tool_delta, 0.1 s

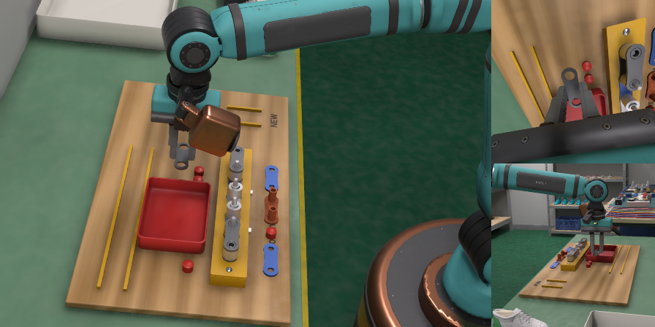R -18 892 1110, 0 100 0, 100 0 -3, 21. Camera 972, 6 63 77, 99 -10 0

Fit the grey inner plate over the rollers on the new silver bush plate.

R461544469500500500479
